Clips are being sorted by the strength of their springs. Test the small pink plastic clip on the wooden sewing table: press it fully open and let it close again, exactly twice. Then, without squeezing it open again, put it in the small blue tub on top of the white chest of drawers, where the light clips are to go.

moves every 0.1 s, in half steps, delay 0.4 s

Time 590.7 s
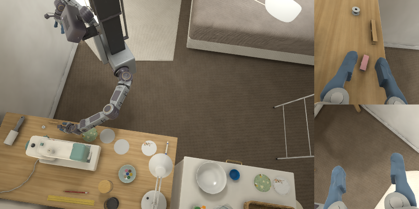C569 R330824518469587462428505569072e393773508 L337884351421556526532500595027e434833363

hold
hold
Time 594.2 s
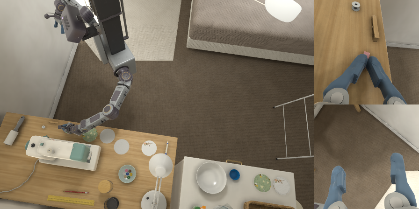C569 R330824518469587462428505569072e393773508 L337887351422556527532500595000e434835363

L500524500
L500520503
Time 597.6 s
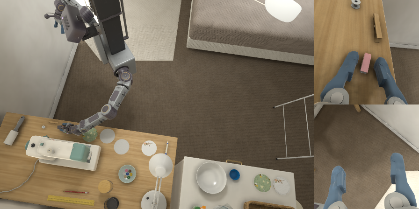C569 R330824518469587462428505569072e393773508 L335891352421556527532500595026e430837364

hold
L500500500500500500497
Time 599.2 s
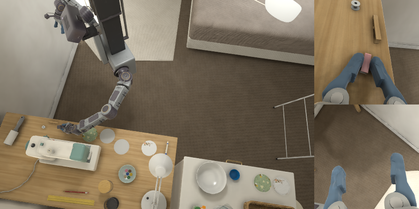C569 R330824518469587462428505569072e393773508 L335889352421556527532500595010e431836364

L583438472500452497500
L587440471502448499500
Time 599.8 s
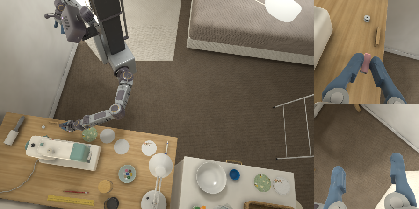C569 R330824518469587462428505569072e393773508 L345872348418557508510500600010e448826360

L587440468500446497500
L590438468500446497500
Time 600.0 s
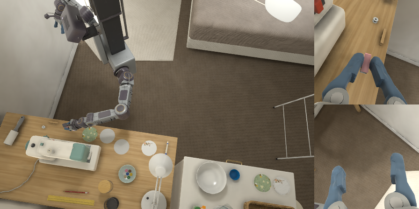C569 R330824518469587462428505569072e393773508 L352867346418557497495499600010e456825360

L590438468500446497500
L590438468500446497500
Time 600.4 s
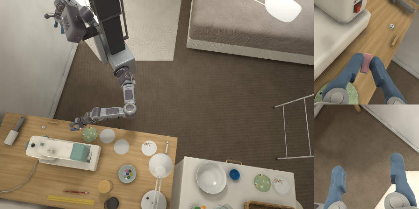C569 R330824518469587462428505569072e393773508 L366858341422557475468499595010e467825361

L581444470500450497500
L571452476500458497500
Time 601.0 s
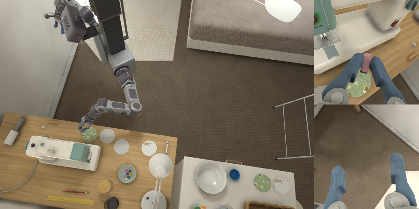C569 R330824518469587462428505569072e393773508 L386844334439558446433499574010e474823363

hold
hold
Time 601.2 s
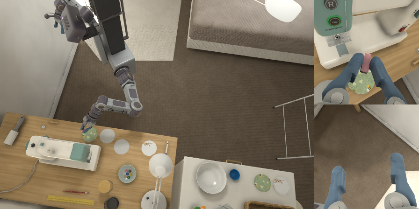C569 R330824518469587462428505569072e393773508 L391840332445558440426499567010e474821364

hold
B499500500
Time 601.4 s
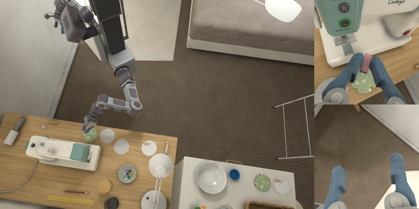C569 R330824518469587462428505569072e393773508 L394839331449559437423500563010e474820364

B497502500
B493505500
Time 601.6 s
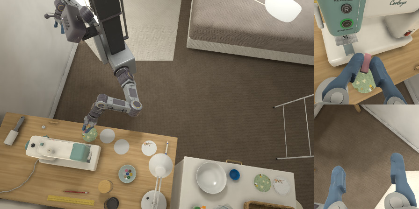C569 R330824518469587462428505569072e393773508 L394838331450559437422500562010e473820364

L502500499 B489509500
B486512500
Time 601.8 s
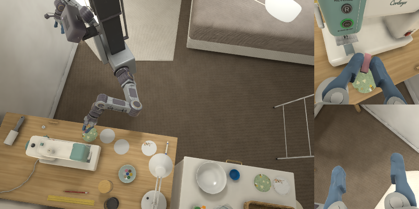C569 R330824518469587462428505569072e393773508 L394838331450559437422500562010e473819364

B482514500
B479517500
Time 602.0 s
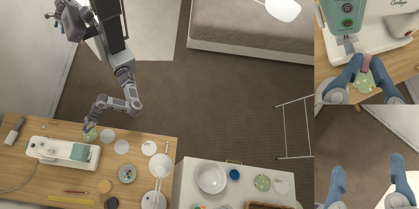C569 R331824518469587462428505569072e394773508 L395838331450559437422500562010e474819364

B475519500
B472522500
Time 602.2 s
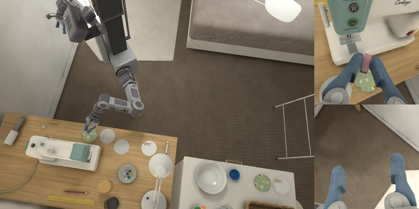C569 R334824517469587462428505569072e396773507 L398838331450559437422500562010e476819364

B469525500
B466527500
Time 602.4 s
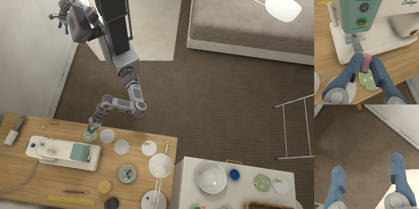C569 R339824516469587462428505569072e401773507 L403838330450559437422500562010e481819363

B463529500
B460531501
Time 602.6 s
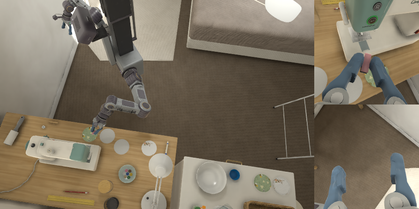C569 R346824515469587462428505569072e408773506 L410838329450559437422500562010e487819362

B458534501
B455536500
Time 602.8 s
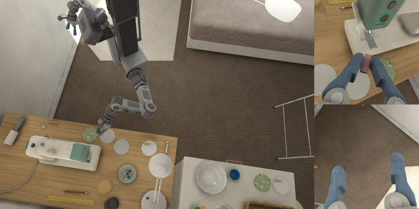C569 R355824514469587462428505569072e416773504 L419838327450559437422500562010e496819360

B453538500
B451539500
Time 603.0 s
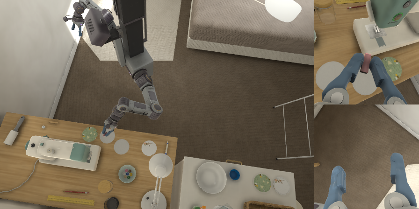C569 R368824512469587462428505569072e431773502 L432838325450559437422500562010e511819358

B449541500
B447542500
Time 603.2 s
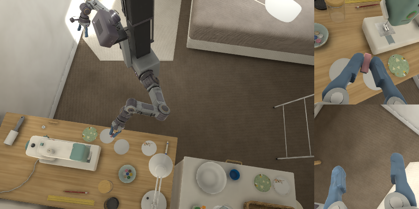C569 R376824510469587462428505569072e437773501 L441838324450559437422500562010e517819357

B445544500
B443545500
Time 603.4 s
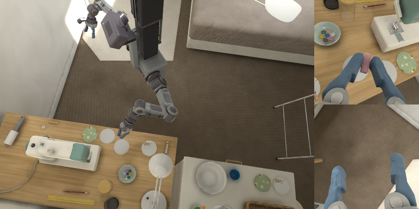C569 R390824508469587462428505569072e450773499 L454838322450559437422500562010e530819355

B442546500
B442546500
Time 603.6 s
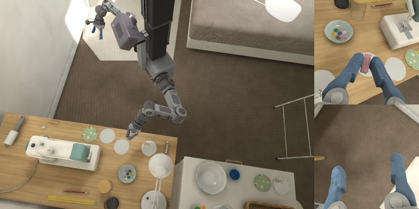C569 R403824506469587462428505569072e463773496 L468838319450559437422500562010e543819353

B441547500
B440547500
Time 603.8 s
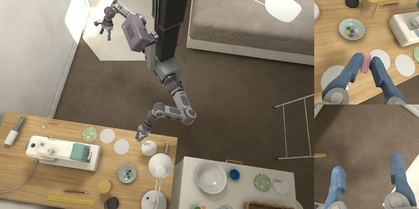C569 R418824504469587462428505569072e478773494 L483838317450559437422500562010e558819350

B440548501
B440548501
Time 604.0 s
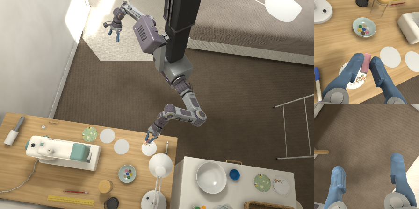C569 R434824501469587462428505569072e494773492 L499838314450559437422500562010e574819348

B440548500
B441547500
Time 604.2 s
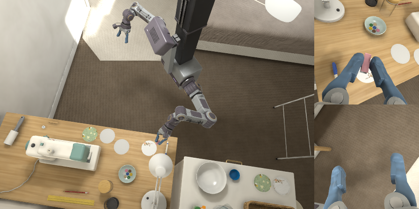C569 R450824499469587462428505569072e510773489 L514838312450559437422500562010e590819345

B441546500
B442546500
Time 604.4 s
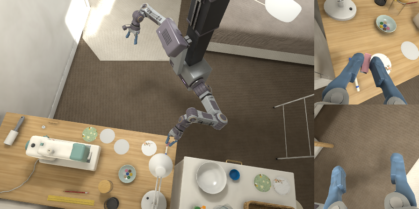C569 R467824496469587462428505569072e526773487 L531838309450559437422500562010e606819343

B443546500
B444545500
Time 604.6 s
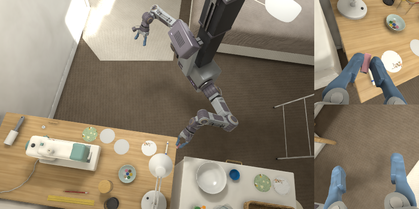C569 R483824493469587462428505569072e542773484 L547838307450559437422500562010e622819340

B445543500
B447542500
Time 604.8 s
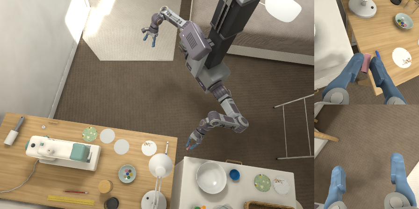C569 R499824491469587462428505569072e558773481 L563838304450559437422500562010e638819338

B449541500
B451539500
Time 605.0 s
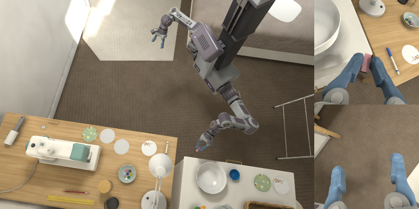C569 R514824488469587462428505569072e574773479 L579838302450559437422500562010e654819335

B453537500
B455535501
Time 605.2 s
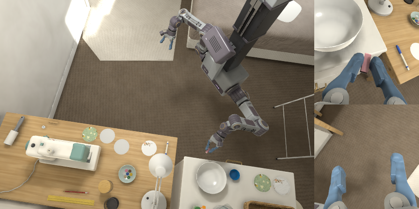C569 R529824486469587462428505569072e588773477 L593838300450559437422500562010e669819333

B458533501
B461531500
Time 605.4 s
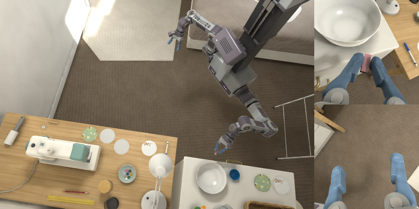C569 R543824484469587462428505569072e602773474 L607838297450559437422500562010e683819331

B463529500
B466526500
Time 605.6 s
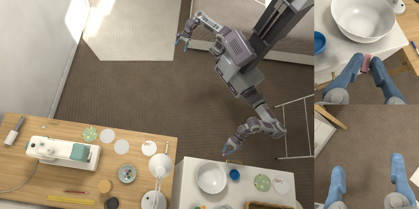C569 R555824482469587462428505569072e615773472 L620838295450559437422500562010e696819329

B469524500
B473521500
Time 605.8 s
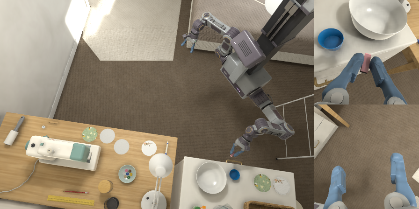C569 R566824480470587462428505569072e627773471 L631838294450559437422500562010e707819327

B476519500
B480516500
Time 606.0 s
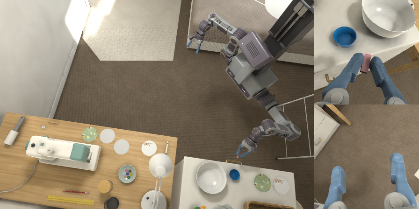C569 R576824479469587462428505569072e637773469 L641838292450559437422500562010e717819326

B483514500
B487511500
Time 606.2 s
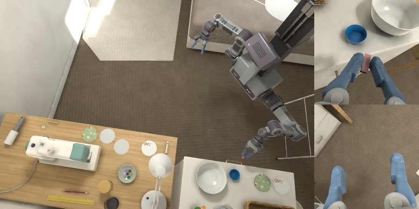C569 R584824478469587462428505569072e645773468 L649838291450559437422500562010e726819324

B490508500
B494505500
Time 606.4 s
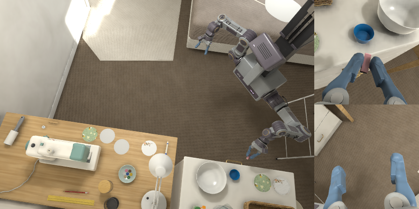C569 R590824477469587462428505569072e652773467 L655838290450559437422500562010e732819323

hold
hold
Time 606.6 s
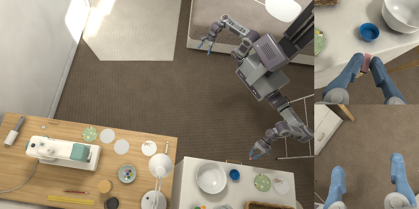C569 R594824476469587462428505569072e657773466 L659838289450559437422500562010e737819323

hold
hold
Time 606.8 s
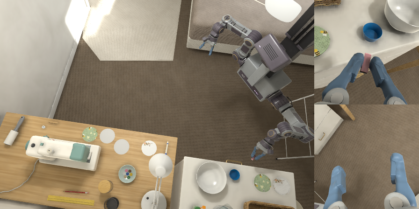C569 R597824475470587462428505569072e660773466 L662838289450559437422500562010e740819322

hold
L486508486503500497500
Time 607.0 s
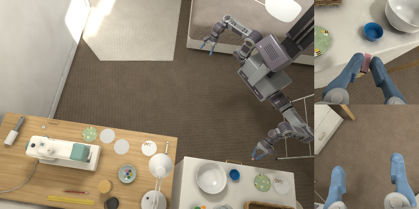C569 R597824475469587462428505569072e660773465 L662838289450559437422500562010e741819322

L469518471506500495500
L447530450512500490500
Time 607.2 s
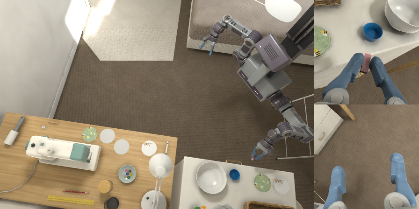C569 R597824475469587462428505569072e660773465 L662838289450559437422500562010e741819322

L432538434516500487500
L420544423517500486500
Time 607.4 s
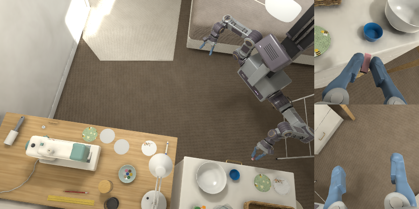C569 R597824475470587462428505569072e660773465 L662838289450559437422500562010e741819322

L416546419517500486500
L419546422517502486500
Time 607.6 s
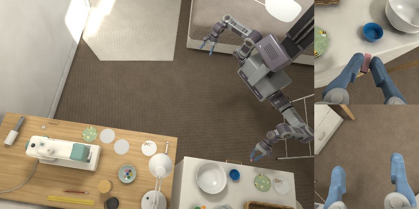C569 R597824475469587462428505569072e660773465 L658841285452562439421500562010e737817322

L425540430514502489500
L437534441512502490500
